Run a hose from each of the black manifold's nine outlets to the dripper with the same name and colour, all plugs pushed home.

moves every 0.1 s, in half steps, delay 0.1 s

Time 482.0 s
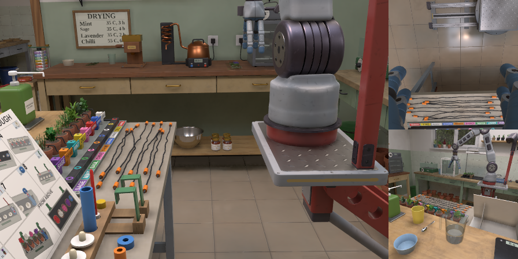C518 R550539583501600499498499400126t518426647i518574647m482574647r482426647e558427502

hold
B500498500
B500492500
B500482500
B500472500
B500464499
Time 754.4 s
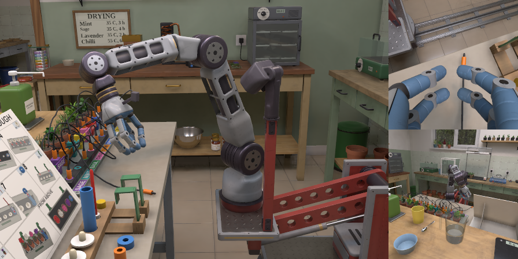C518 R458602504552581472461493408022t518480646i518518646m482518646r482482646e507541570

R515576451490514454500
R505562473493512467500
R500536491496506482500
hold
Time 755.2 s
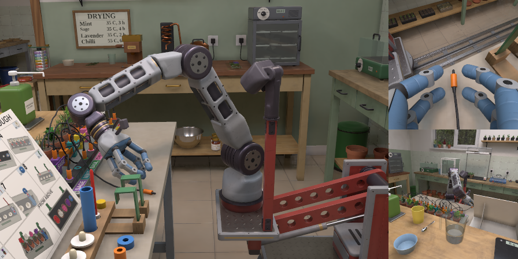C518 R461614497567565464453500412025t518479646i518520646m482520646r482480647e497546565

R505508496501500498500t500505500i500496500m500496500r500505499
R507512495501498498500i500496500r500505500
R507512495t500504500i500496500m500496500
R507510495t500503499i500495499m500496499r500504499
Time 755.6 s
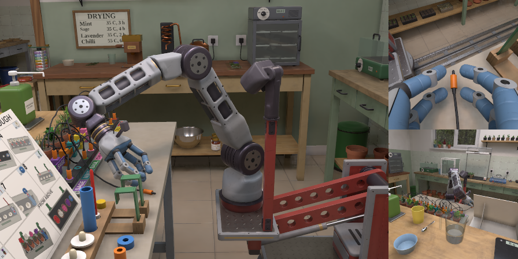C518 R462616496568564465454500411017t518484646i518517646m482517646r482484646e497547564

R505510496t500512495i500482493m500483493r500517493
R504512497500498500500t500500501i500500501m500499500r500501500
R504512497t500504499i500494498m500494498r500507498
R504516497t500494503i500508504m500507504r500492504
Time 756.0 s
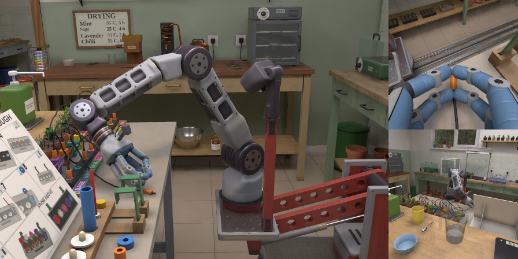C518 R463618495568564465454500411004t518489646i518509645m482510644r482491645e497547563

R504520497r500494502
R503522499i500506502
R503518499
hold
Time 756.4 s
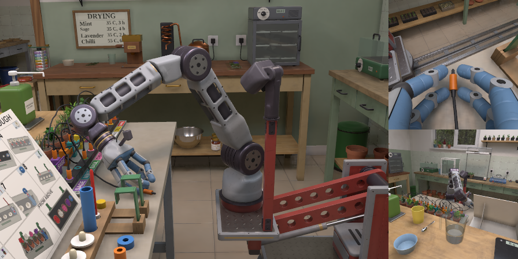C518 R464621495568564465454500411012t518486647i518514647m482514646r482486646e497547563

hold
Rt500492500i500509500m500491498r500510498
Rm500481491r500519491
hold
Rm499489494r500511494
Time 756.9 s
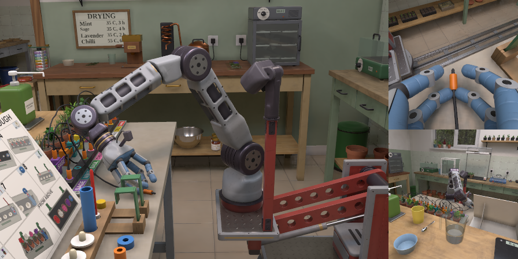C518 R464622495568564465454500411026t518479647i518521647m482509645r482492644e497547563

Rm499490496
Rm498491496
Rm498491497
Rm498492497
Rm498493497
Rm497494498
Rm497494498r500509496
Rm497495498
Rm497495498
R499494502m497496499
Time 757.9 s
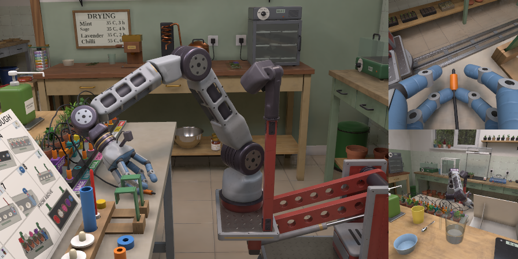C518 R464622495568564465454500411030t518478647i518523647m482510644r482492644e497547563

R499478502m497496499r500508496
R494454506503498506500m496494498r500509496
R487432511506496519500m496493497r500510495
R481420519508490536500m496492497
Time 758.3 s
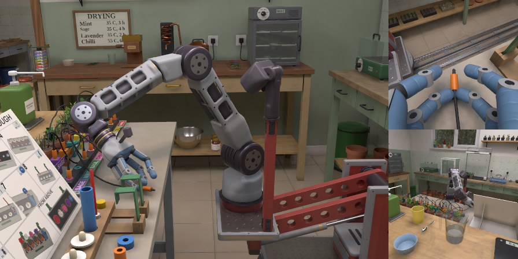C518 R464618495568565466455500411030t518478647i518523647m482511645r482493644e498547564

R472422528509486552500m496492497r501511495
R463430535512482563500m496492497r501511495
R453440541513480566500m496492496r501511494
R444454545514482567500
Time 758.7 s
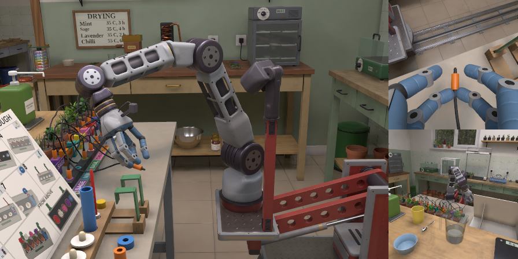C518 R458603501546586476464493407030t518478647i518523647m482511645r482494643e508541568

R438466549514482567500
R435476549514482567500
R428490550514482567500
R425504548514482568500
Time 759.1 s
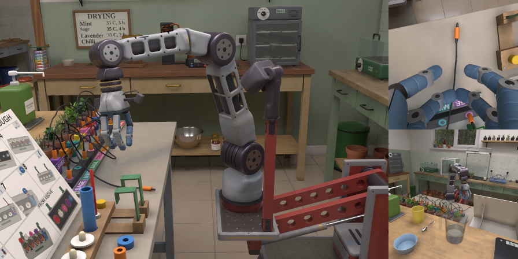C518 R442596512500599489483489402030t518478647i518523647m482510644r482498641e521536575

R421518546514482568500
R421530542513482566500
R421542533513482561500
R433546523511486551500
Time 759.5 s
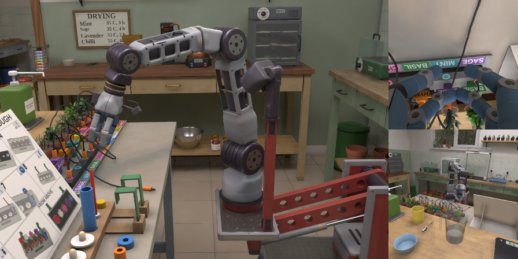C518 R427598520462592494498493400030t518478647i518523647m482510644r482498641e527534580

R450544512508488540500
R472534506505492525500
R487520502502496513500
hold
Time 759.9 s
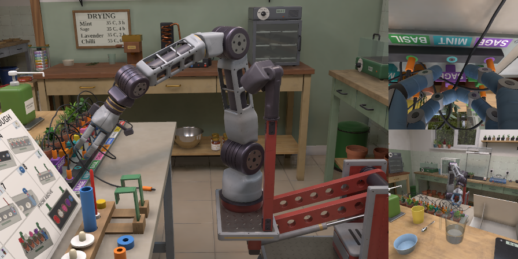C518 R416605523438578495508500400030t518478647i518523647m482510644r482498641e529534581

hold
hold
hold
R512490499t500502500i500497500m500511503r500483505
R523476499r500482506
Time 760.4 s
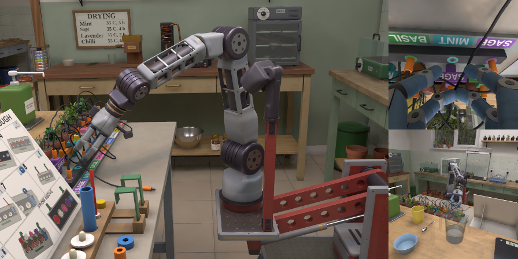C518 R416606523436577495508500400029t518478647i518523647m482510644r482497642e530533581

R542460497499502493500r500483505
R553454494498504483500i500499500
R567454486496506469500m500502500
R570460478495508454500
